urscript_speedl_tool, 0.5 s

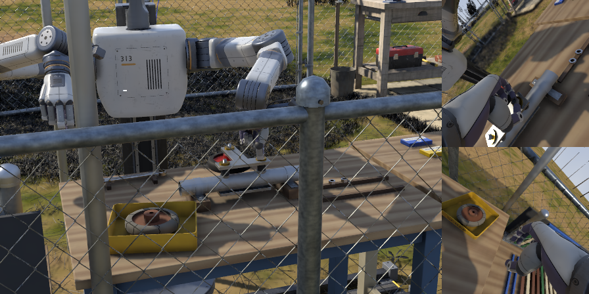R -373 428 1438, 0 100 0, 17 0 -99, 45, tips 15 17 124, 24 76 126, 6 77 125, -10 40 66, -21 39 59. L 90 548 1555, 0 100 0, -8 0 -100, 5, tips 19 -33 107, 18 -59 108, 6 -45 62, -11 -43 56, -22 -42 51. Base. Camera 651, -1 31 95, 100 2 0

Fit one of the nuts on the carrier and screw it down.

speedl(in_tool([0.000, 0.000, 0.000, 0.00, 0.00, 0.00]), a=5) # right
rq_move(137) # right
set_thumb([0.000, 0.000, 0.000]) # right
set_index([0.000, 0.000, 0.000]) # right
set_middle([0.000, 0.000, 0.000]) # right
set_ring([0.000, 0.000, 0.000]) # right
set_little([0.000, 0.000, 0.000]) # right
speedl(in_tool([0.003, 0.005, 0.004, -0.01, -0.02, -1.82]), a=5) # left
rq_move(222) # left
set_thumb([0.000, 0.019, 0.004]) # left
set_index([-0.004, -0.018, 0.005]) # left
set_middle([0.000, 0.000, 0.000]) # left
set_ring([0.000, 0.000, 0.000]) # left
set_little([0.000, 0.000, 0.000]) # left
set_base([0.000, 0.000, 0.000])
